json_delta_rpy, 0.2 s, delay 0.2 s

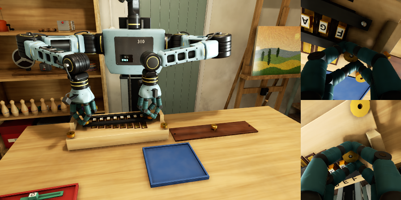R 450 -183 84, 0 0 -100, -30 -95 0, 0, tips 20 -4 131, 19 6 132, -19 10 133, -19 4 126. L 411 70 85, 0 -1 -100, -46 89 -1, 0, tips 20 -3 127, 19 -11 133, -19 3 126, -19 10 133. Base. Camera 1083 46 442, -92 4 -40, 4 100 1

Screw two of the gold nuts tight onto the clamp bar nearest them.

{"right": {"position": {"x": 0.1, "y": -0.1, "z": 0.4}, "rotation": {"roll": 0.0, "pitch": 0.0, "yaw": 12.9}, "grip": 0.18, "thumb": {"thumb_x": -0.1, "thumb_y": -26.1, "thumb_z": 6.3}, "index": {"index_x": 0.0, "index_y": 32.5, "index_z": 10.8}, "middle": {"middle_x": 0.0, "middle_y": 31.5, "middle_z": 10.7}, "ring": {"ring_x": 0.0, "ring_y": -29.9, "ring_z": 9.2}}, "left": {"position": {"x": -0.1, "y": 0.5, "z": 1.3}, "rotation": {"roll": 0.1, "pitch": 0.1, "yaw": 11.3}, "grip": 0.17, "thumb": {"thumb_x": 0.0, "thumb_y": 24.6, "thumb_z": 5.4}, "index": {"index_x": 0.0, "index_y": -31.0, "index_z": 10.8}, "middle": {"middle_x": 0.0, "middle_y": -29.3, "middle_z": 8.9}, "ring": {"ring_x": 0.0, "ring_y": 32.2, "ring_z": 10.9}}}
